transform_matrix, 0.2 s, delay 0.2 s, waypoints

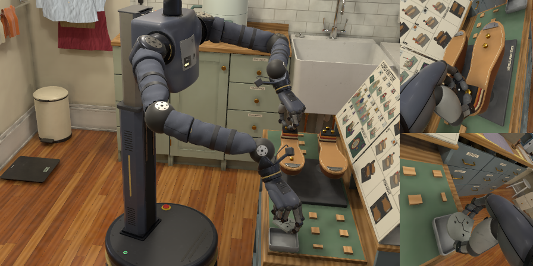R 661 -475 84, 0 0 -100, 89 -46 0, 54, tips 14 11 124, 23 80 126, 6 80 125, -10 43 56, -22 42 51. L 541 -36 169, 0 0 -100, -86 51 0, 2, tips 18 -34 106, 19 -57 108, 6 -45 63, -10 -43 56, -22 -42 51. Base. Camera 877 -1618 923, -36 82 -44, 91 41 3
right matrix: 0.462 0.887 0.002 0.661 0.887 -0.462 -0.001 -0.475 0.000 0.002 -1.000 0.084; gripper: 0.054; thumb: 0.014 0.011 0.124; index: 0.023 0.080 0.126; middle: 0.006 0.080 0.125; ring: -0.010 0.043 0.056; little: -0.022 0.042 0.051
left matrix: -0.510 -0.860 0.000 0.541 -0.860 0.510 -0.003 -0.036 0.003 -0.002 -1.000 0.169; gripper: 0.002; thumb: 0.018 -0.034 0.106; index: 0.019 -0.057 0.108; middle: 0.006 -0.045 0.063; ring: -0.010 -0.043 0.056; little: -0.022 -0.042 0.051
base: 0.000 0.000 0.000

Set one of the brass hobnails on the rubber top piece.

right matrix: 0.462 0.887 0.004 0.662 0.887 -0.462 -0.005 -0.475 -0.002 0.006 -1.000 0.084; gripper: 0.041; thumb: 0.015 0.037 0.121; index: 0.023 0.069 0.124; middle: 0.006 0.068 0.122; little: -0.021 0.041 0.052
left matrix: -0.508 -0.862 0.002 0.542 -0.862 0.508 -0.002 -0.036 0.001 -0.003 -1.000 0.169; gripper: 0.014; thumb: 0.018 -0.026 0.107; index: 0.018 -0.067 0.108; middle: 0.006 -0.044 0.068; ring: -0.010 -0.043 0.059; little: -0.021 -0.041 0.054
base: 0.000 0.000 -0.001
